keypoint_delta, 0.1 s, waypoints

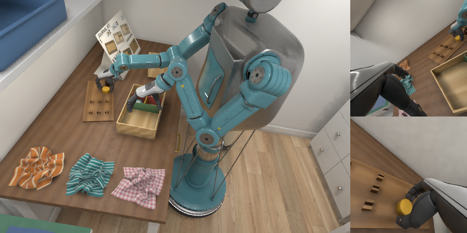R -282 817 1000, 0 100 0, -96 0 28, 53, tips 15 13 124, 21 81 126, 4 81 125. L -34 608 652, 1 100 0, 99 -1 15, 96, tips 15 12 123, 21 -106 124, 4 -106 125. Base. Camera 853, 10 70 71, 99 -14 0

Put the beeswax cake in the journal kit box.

R500500500496501501505501498t500500500i500499500m500500500 L502500500496502500496499500 B501500500
